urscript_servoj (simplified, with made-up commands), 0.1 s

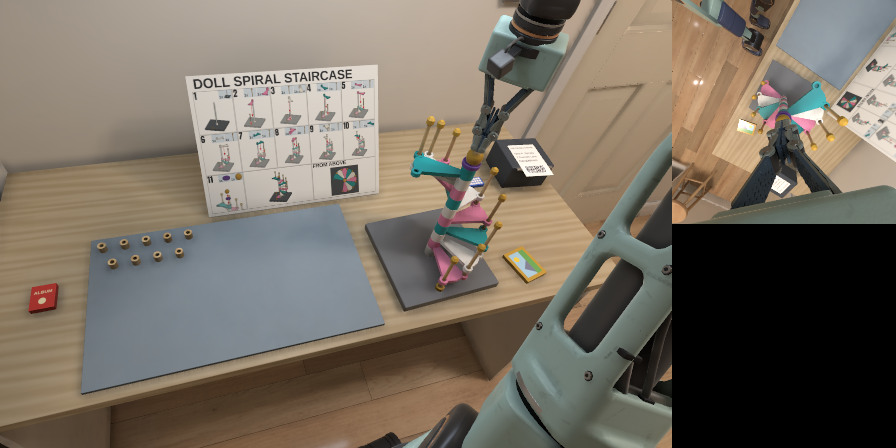R joints 70 31 40 83 -20 73 25, 417 -363 336, 0 0 -100, 81 59 0, 0. Torso joints 365. Base. Camera 62 152 770, 52 -37 -77, -47 -88 10
servoj([1.2280, 0.5365, 0.6945, 1.4506, -0.3456, 1.2800, 0.4417])
rq_move(255)
set_torso([0.365])
set_base([0.000, 0.000, 0.0000])

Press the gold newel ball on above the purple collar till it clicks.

servoj([1.2269, 0.5343, 0.6942, 1.4441, -0.3435, 1.2877, 0.4399])
rq_move(185)
